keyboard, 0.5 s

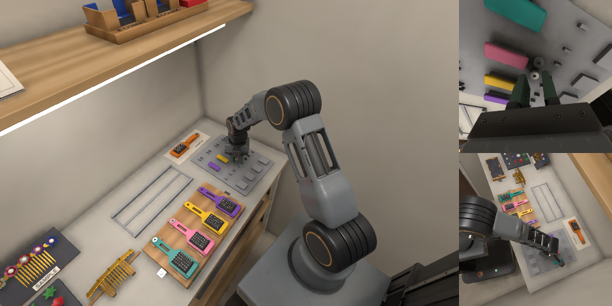R 34 724 645, -1 100 1, 100 1 -8, 25. Base. Camera 759, 0 73 68, 100 -1 0

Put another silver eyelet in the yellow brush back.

> f6 x25
